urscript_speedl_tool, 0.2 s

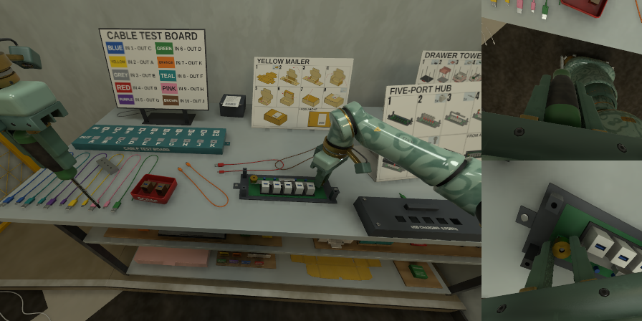R 250 430 375, -1 100 0, -81 0 -59, 21. L -307 203 222, 0 100 0, 100 0 -7, 29. Base. Camera 467, 0 68 74, 100 0 0

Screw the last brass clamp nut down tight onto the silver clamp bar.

speedl(in_tool([0.001, -0.001, 0.000, 0.02, 0.00, 0.01]), a=5) # right
rq_move(254) # right
speedl(in_tool([0.000, 0.000, 0.000, 0.00, 0.00, 0.00]), a=5) # left
rq_move(211) # left
set_base([0.000, 0.000, 0.00])
